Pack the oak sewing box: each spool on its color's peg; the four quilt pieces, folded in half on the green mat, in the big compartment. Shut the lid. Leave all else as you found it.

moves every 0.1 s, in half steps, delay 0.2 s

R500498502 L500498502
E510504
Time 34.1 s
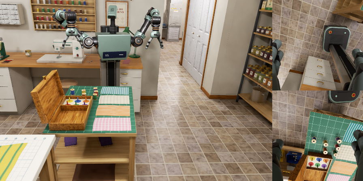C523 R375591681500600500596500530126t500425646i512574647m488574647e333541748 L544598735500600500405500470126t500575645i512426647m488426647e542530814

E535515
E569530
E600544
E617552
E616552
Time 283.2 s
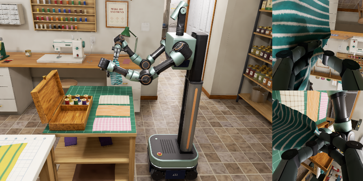C523 R461612670493553415516417447000t500503642i512511645m488508644e524635721 L452631672513542590401509510000t500504642i512493645m488494645e521630621

R496498504503492514500 L494496490496496504500
R494498504503492516500 L492496490494496504500
R494498504503492516500 L492496490496496504500
R494496504503490516500 L492496490496496504500
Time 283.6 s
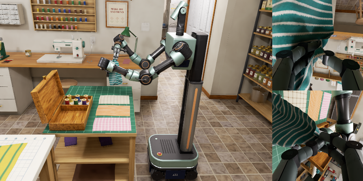C523 R460612670493554416526420446000t500503642i512511645m488508645e523634722 L451631670510544589401507508000t500504642i512493645m488494645e521630620

R494498504503490516500 L494496490496496504500
R494498504505492516500 L494494490496498504500
R494498504505492516500t500514491 L494494488496498504500
R494496502503492516500 L494494488496496504500
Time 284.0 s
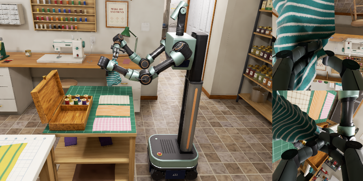C523 R458611671493555417539425447000t500503642i512511645m488508645e522633722 L449630668506547588400505505000t500504642i512493645m488494645e520629619

R492498504503490516500 L494496490496496504500
R492498504503490516500 L496494490496496504500
R492498504503490516500 L496492490494496506500
R494498504503492514500 L496494490494496504500
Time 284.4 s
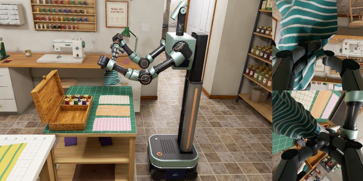C523 R456611672491557418550432447000t500503642i512510645m488508645e521631723 L447630665503550586400502502000t500504642i512493645m488494645e520628618

R492498504505492514500 L496494488494496504500
R492498504505492516500 L496492488494494504500i500506497
R492498502505490516500 L496490490494494502500
R492498502505490516500 L498490490494494502500
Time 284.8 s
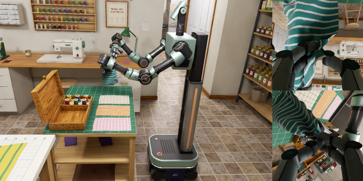C523 R454612672491558419561439449000t500503642i512510645m488508645e519630723 L445629663499554584400500499000t500504642i512493645m488494645e520628617

R490498504505492514500 L498490490494494504500
R490498504505492514500 L498490490494494502500
R490498504505492516500 L498490490494494502500
R490498502505492516500 L498488490494496502500
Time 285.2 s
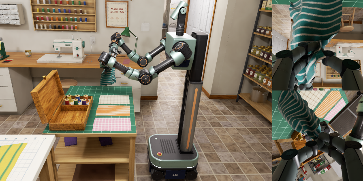C523 R452612673489560421571449451000t500503642i512510645m488508645e518628723 L444627660494557582400497495000t500504642i512493645m488494645e520628616

R492498502505490516500 L498488490494496502500
R492498502505490514500 L498488490494494504500
R490500504505492514500 L498488490492494504500
R490498504505492516500 L498488492492494502500
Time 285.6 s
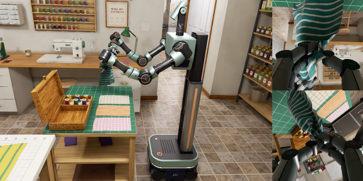C523 R449612673488562423579459455000t500503642i512510645m488508645e517627723 L443625658491561579400496491000t500504642i512493645m488494645e519627616

R490498504505490516500 L498488494494494502500
R490500502505490516500 L498488494494494502500
R490500502505490516500 L498488494494494502500
R490500502507490514500 L496486494494496502500
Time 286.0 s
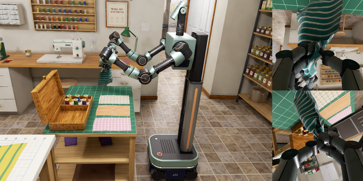C523 R446612674486564424586470459000t500503642i512510645m488508645e516625723 L442624656486565575401494487000t500504642i512493645m488494645e519626616

R490498502507492514500 L496488494496498502500
R488498502505490514500 L496486496496498502500
R490500502505490514500 L496486496496498502500
R490500502508490512500 L496486498496498502500
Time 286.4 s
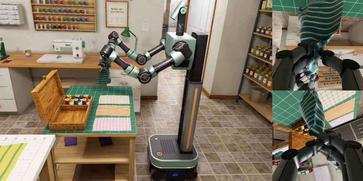C523 R443612674484566426591482464000t500503642i512509645m488508645e515624723 L441621654483567572402492484000t500504642i512493645m488494645e518625616

R490498502507490514500 L496488498496498500500
R490498502507490514500 L496486498496498500500
R490500502507488514500 L494486498496498502500
R490500500506488512500 L494486498496496502500
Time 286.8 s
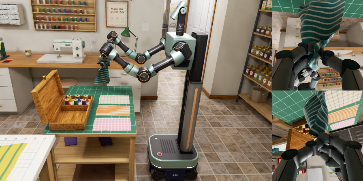C523 R440613674483568428595492470000t500503642i512509645m488508645e513621723 L439619653481569570402491483000t500504642i512493645m488494645e517623616

R490500502505490514500 L496486500496496502500
R490500502507490514500 L496486500496498502500
R490500502507490514500 L494486500496498502500
R490498500506490512500 L494486500496498500500
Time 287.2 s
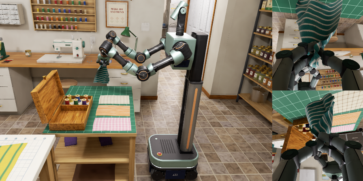C523 R438613674482569430598503478000t500503642i512509645m488508645e512619723 L437617652479571567402489481000t500504642i512493645m488494645e515621617

R492500500506492512500 L496488500496498500500
R494498502504494510500 L498490500
R498498502504496506500 L500492500
R500498502502498504500 L500494500
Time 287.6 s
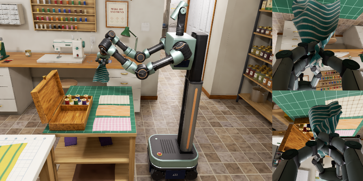C523 R435614674481571432598513485000t500503642i512509645m488508645e511618722 L436614652478573565403489480000t500504642i512493645m488494645e514618618

hold
hold
hold
hold
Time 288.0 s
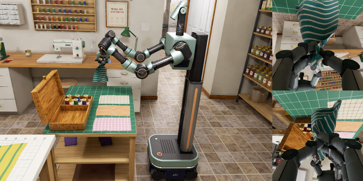C523 R434614674480571433598516488000t500503642i512509645m488508645e511617722 L435614652478573564403488480000t500504642i512493645m488494645e513617618

hold
hold
hold
R502498500500498500500
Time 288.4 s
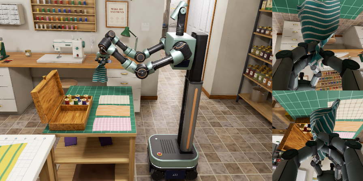C523 R434614674480571433598516488000t500503642i512509645m488508645e511617722 L435614652478573564403488480000t500504642i512493645m488494645e513617618

hold
hold
hold
hold
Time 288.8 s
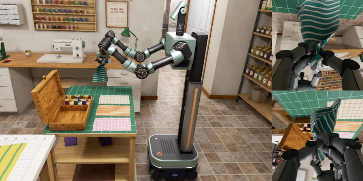C523 R434614674480571433598516488000t500503642i512509645m488508645e511617722 L435614652478573564403488480000t500504642i512493645m488494645e513617618

hold
hold
hold
hold
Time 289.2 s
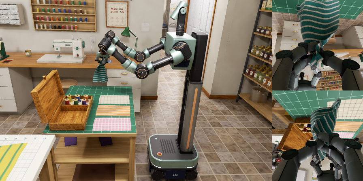C523 R434614674480571433598516488000t500503642i512509645m488508645e511617722 L435614652478573564403488480000t500504642i512493645m488494645e513617618

hold
hold
hold
hold
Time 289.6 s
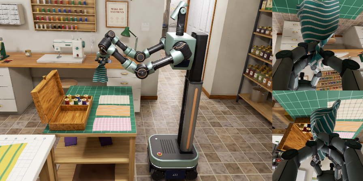C523 R434614674480571433598516488000t500503642i512509645m488508645e511617722 L435614652478573564403488480000t500504642i512493645m488494645e513617618

hold
hold
R502498502502500500500 L502498502498500500500
R502498504 L502498504496500500500
R500496506506502498500 L500498506494498500500
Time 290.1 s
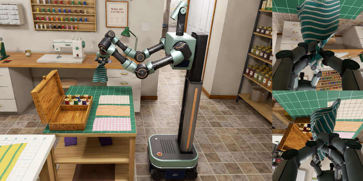C523 R434614674480571433598516488000t500503642i512509645m488508645e511617722 L435614652478573564403488480000t500504642i512493645m488494645e513617618

R500498508508502498500 L500498508492498498500
R498496508510500498500 L498496510490500498500
R498498510512500496500 L498496510488500498500
R496496510514502497500 L496498512488498496500
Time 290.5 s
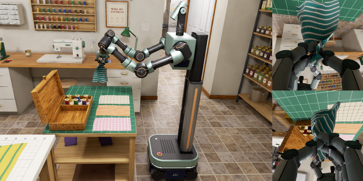C523 R434614675481575436598515488000t500503642i512509645m488508645e510616722 L435614653478576561403489480000t500504642i512493645m488494645e513616620

R498498510514502497500 L496498512488498496500
R498496510512500498500 L498498510488498498500
R498498510512500498500 L498498510488498498500
R496498510512502496500 L496500512488498498500
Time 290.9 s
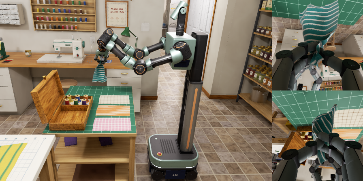C523 R432614677482581444598514489000t500503642i512509645m488508645e509611721 L433614655480582554403490480000t500504642i512493645m488494645e511612624

R496498510512502496500 L496500510488498498500
R496496512514502497500 L496498510488498498500i500506497
R498498510514500497500 L496498512488500498500
R498498510512500498500 L498498512488500496500
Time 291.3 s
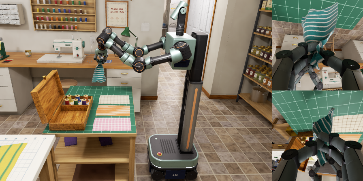C523 R431614680484586452599513489000t500503642i512509645m488508645e507607720 L432614657481587546403490479000t500504642i512493645m488494645e510608628

R498498510512502498500 L498498512488498496500
R496498510514502497500 L496498510488498498500
R496498510514502497500 L496498510488498498500
R496498510512502498500 L496500510488498498500
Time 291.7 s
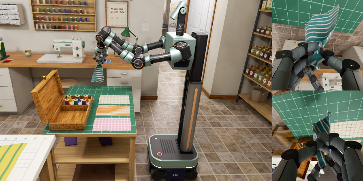C523 R430614682485590460599512490000t500503642i512509645m488508645e506602720 L430615659484591538403491480000t500504642i512493645m488494645e508603632

R498498510512502498500 L496500510488498498500
R498498510512500496500 L498498512488498498500
R498498510512500496500 L498496512488498498500
R498498510512502496500 L498498510488498496500
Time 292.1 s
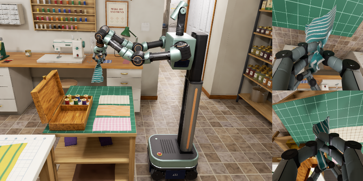C523 R428614684487594469599510489000t500503642i512509645m488508645e505597719 L429615661485594530403491479000t500504642i512493645m488494645e508598635

R498498510514502499500 L496500510488500496500
R498498508512502498500 L498500508488500498500
R500496508510500498500 L500498508490498500500
R500496506508500498500 L502498506494498500500
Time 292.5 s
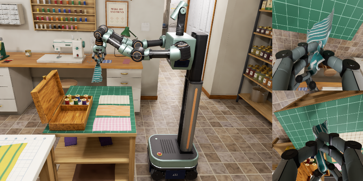C523 R427614686489597478599509490000t500503642i512509645m488508645e504591718 L427615663488597522402493479000t500504642i512493645m488494645e507591638

R502498504 L502498504496500500500
hold
L504498500500500500500
hold
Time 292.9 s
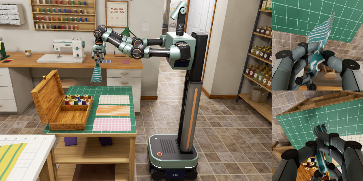C523 R426614687490598482599508490000t500503642i512509645m488508645e504586718 L427615664489598517403492479000t500504642i512493645m488494645e507587640

hold
hold
hold
hold
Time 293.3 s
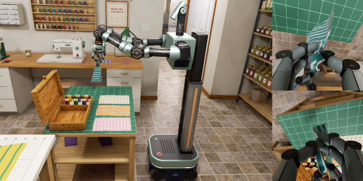C523 R426614687490598482599508490000t500503642i512509645m488508645e504586718 L427615664489598517403492479000t500504642i512493645m488494645e507587640

R506498500 L506498498
hold
R506500500 L506498498
hold
hold
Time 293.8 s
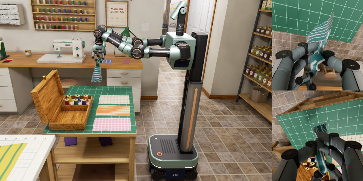C523 R426614687490598482599508490000t500503642i512509645m488508645e504586718 L427615664489598517403492479000t500504642i512493645m488494645e507587640

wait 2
L506498500500500498500
L508500500500498498500
R504496500502498502500 L510500500500496498500
R502496500502496504500 L512502500500496496500i500506497
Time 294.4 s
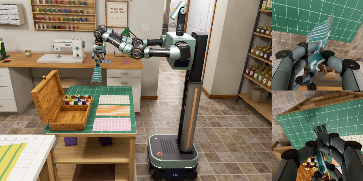C523 R426614687490598482599508490000t500503642i512509645m488508645e504587718 L427615664489598517403493479000t500504642i512493645m488494645e507587640

R502496500502496504500 L512504500500496494500
R502498500502496504500 L514504501500494492500
R500496500502496506500 L514504503500494492500
R500498500502496506500 L514504503502494492500
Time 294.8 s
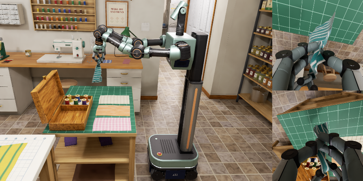C523 R426614687488598483599510492000t500503642i512509645m488508645e504587717 L428616664492598517403496476000t500504642i512493645m488494645e507587640

R500498500502496504500 L514504503502494492500
R500498500502496504500 L514506501500494494500
R500496498502496506500 L514504501500494494500
L514504501500496494500
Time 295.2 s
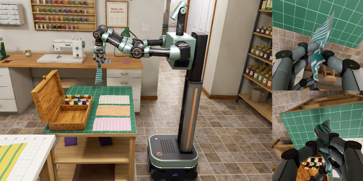C523 R425614687486598484599514495000t500503642i512509645m488509645e504588717 L430618665497598518404502472000t500504642i512493645m488494645e507585640

R502496500500498502500 L512500500500496496500
R504496502500498502500
R504498502 L506500500
hold
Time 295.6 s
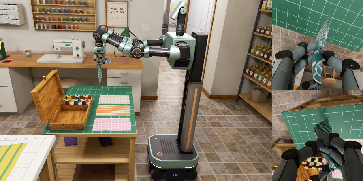C523 R424614687483597484599516497000t500503642i512509645m488509645e504589716 L432619665500598518405506468000t500504642i512493645m488494645e507586640

hold
hold
B500503501
B499512504
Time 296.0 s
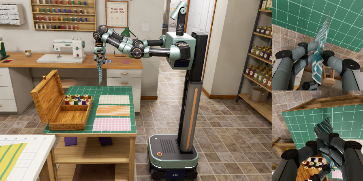C523 R424614687483597484599517498000t500503642i512509645m488509645e505589716 L432619665500598518406506468000t500504642i512493645m488494645e507586640

B498522507
L506498490502500500500 B498525507
B499517505
hold
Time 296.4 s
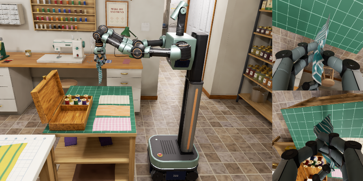C523 R424614682483597483599517499000t500503642i512509645m488509645e505589711 L433619661500599517406506467000t500504642i512493645m488494645e508586634

hold
hold
R503498510
hold
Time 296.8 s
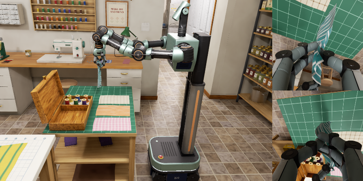C523 R425614673483597484599517500000t500503642i512509645m488509645e505589705 L434619652500598519406506466000t500504642i512493645m488494645e509586629

hold
hold
hold
hold
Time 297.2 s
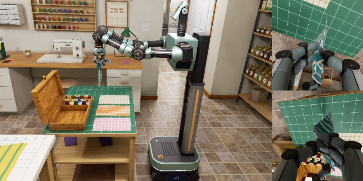C523 R425614675483597483599517500000t500503642i512509645m488509645e505589706 L433619653500598518406506466000t500504642i512493645m488494645e509586629

hold
hold
hold
hold
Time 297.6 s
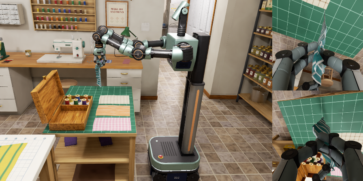C523 R425614675483597483599517500000t500503642i512509645m488509645e505589706 L433619654500598518406506466000t500504642i512493645m488494645e509586629

hold
hold
hold
hold
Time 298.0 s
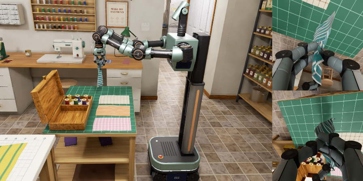C523 R425614675483597483599517500000t500503642i512509645m488509645e505589706 L433619653500598518406506466000t500504642i512493645m488494645e509586629

hold
hold
hold
hold
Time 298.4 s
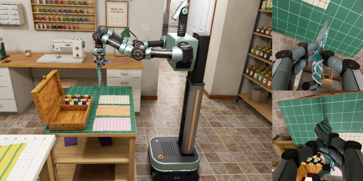C523 R425614675483597483599517500000t500503642i512509645m488509645e505589706 L433619653500598518406506466000t500504642i512493645m488494645e509586629

hold
hold
hold
hold
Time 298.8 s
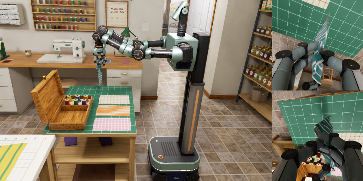C523 R425614675483597483599517500000t500503642i512509645m488509645e505589706 L433619653500598518406506466000t500504642i512493645m488494645e509586629

hold
hold
hold
hold
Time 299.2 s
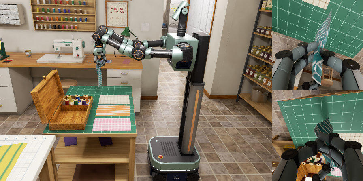C523 R425614675483597483599517500000t500503642i512509645m488509645e505589706 L433619653500598518406506466000t500504642i512493645m488494645e509586629

hold
hold
hold
hold
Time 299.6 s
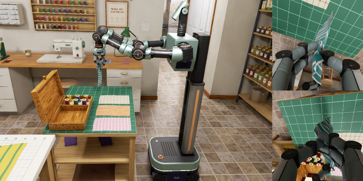C523 R425614675483597483599517500000t500503642i512509645m488509645e505589706 L433619653500598518406506466000t500504642i512493645m488494645e509586629

hold
hold
hold
hold
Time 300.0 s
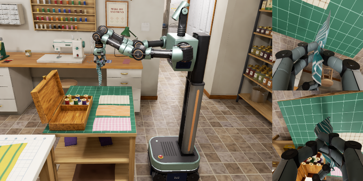C523 R425614675483597483599517500000t500503642i512509645m488509645e505589706 L433619653500598518406506466000t500504642i512493645m488494645e509586629

hold
hold
hold
hold
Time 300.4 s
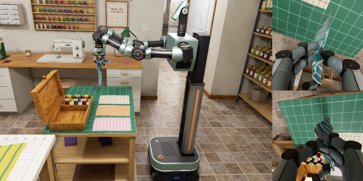C523 R425614675483597483599517500000t500503642i512509645m488509645e505589706 L433619653500598518406506466000t500504642i512493645m488494645e509586629

hold
hold
hold
hold
hold
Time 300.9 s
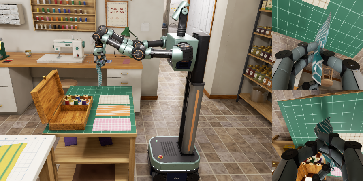C523 R425614675483597483599517500000t500503642i512509645m488509645e505589706 L433619653500598518406506466000t500504642i512493645m488494645e509586629

hold
hold
hold
hold
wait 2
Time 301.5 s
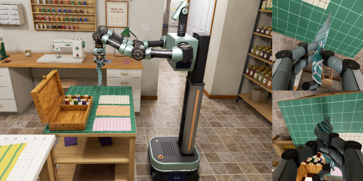C523 R425614675483597483599517500000t500503642i512509645m488509645e505589706 L433619653500598518406506466000t500504642i512493645m488494645e509586629

hold
hold
hold
hold
hold
